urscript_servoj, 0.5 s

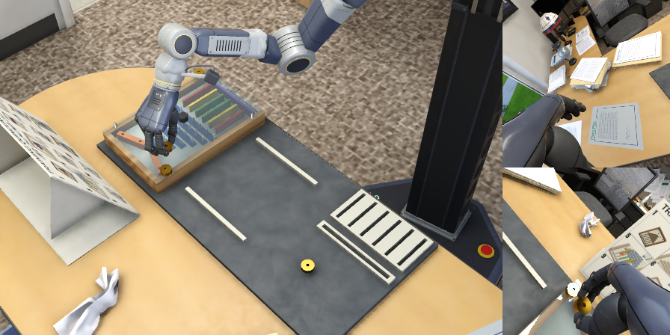R joints 63 37 -30 80 40 -81 -34, 493 -473 108, -1 0 -100, 100 9 -1, 19, tips 15 30 124, 24 63 126, 6 64 125, -10 42 56, -22 42 51. L joints 74 82 -32 115 83 -115 29, 371 334 413, 0 0 -100, -100 0 0, 96, tips 15 12 123, 21 -106 124, 4 -106 125, -13 -107 122, -28 -104 102. Torso joints 555. Base. Camera 1179 297 1189, -52 -40 -76, -58 82 -4
servoj([1.1058, 0.6405, -0.5213, 1.3896, 0.7002, -1.4198, -0.6008]) # right
rq_move(203) # right
set_thumb([0.015, 0.030, 0.124]) # right
set_index([0.024, 0.063, 0.126]) # right
set_middle([0.006, 0.064, 0.125]) # right
set_ring([-0.010, 0.042, 0.056]) # right
set_little([-0.022, 0.042, 0.051]) # right
servoj([1.2878, 1.4259, -0.5617, 2.0097, 1.4507, -2.0133, 0.5016]) # left
rq_move(0) # left
set_thumb([0.015, 0.012, 0.123]) # left
set_index([0.021, -0.106, 0.124]) # left
set_middle([0.004, -0.106, 0.125]) # left
set_ring([-0.013, -0.107, 0.122]) # left
set_little([-0.028, -0.104, 0.102]) # left
set_torso([0.555])
set_base([0.000, 0.000, 0.0000])

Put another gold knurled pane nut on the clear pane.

servoj([1.1468, 0.9164, -0.4066, 0.8894, 0.8234, -1.3429, -0.9018]) # right
rq_move(243) # right
set_thumb([0.016, 0.045, 0.120]) # right
set_index([0.023, 0.055, 0.122]) # right
set_middle([0.006, 0.057, 0.122]) # right
set_little([-0.021, 0.042, 0.051]) # right
